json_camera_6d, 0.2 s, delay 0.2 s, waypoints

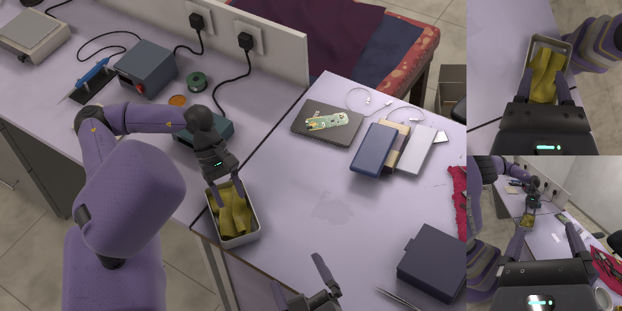R 98 183 942, -30 -68 67, 78 -58 -23, 68. L -7 87 1298, 36 89 28, -89 41 -17, 38. Camera 1142, -13 -61 -78
{"right": {"position": [0.098, 0.183, 0.942], "rotation": [-0.542, -0.459, -0.704, 0.785, -0.577, -0.228], "gripper": 0.068}, "left": {"position": [-0.007, 0.087, 1.298], "rotation": [0.268, 0.187, -0.945, -0.895, 0.411, -0.173], "gripper": 0.038}}

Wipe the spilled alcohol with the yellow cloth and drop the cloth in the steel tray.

{"right": {"position": [0.099, 0.184, 0.942], "rotation": [-0.542, -0.458, -0.704, 0.784, -0.577, -0.229], "gripper": 0.068}, "left": {"position": [-0.025, 0.052, 1.242], "rotation": [0.391, 0.121, -0.912, -0.805, 0.524, -0.276], "gripper": 0.068}}
